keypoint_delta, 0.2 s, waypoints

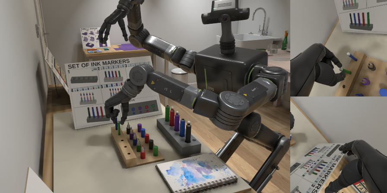R -139 164 1188, 0 100 0, -81 0 -58, 96, tips 15 -12 123, 21 106 124, 4 106 125, -13 107 122, -28 104 102. L -109 427 881, 0 100 0, 95 0 -30, 5, tips 15 -32 125, 16 -60 126, 7 -44 74, -10 -40 66, -22 -39 59. Base. Camera 536, -1 35 94, 100 2 0

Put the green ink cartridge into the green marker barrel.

R500500500500500500500500500 L501503501495499501504499498t500495500i501506500m500500500r500500500l500500500 B500500500
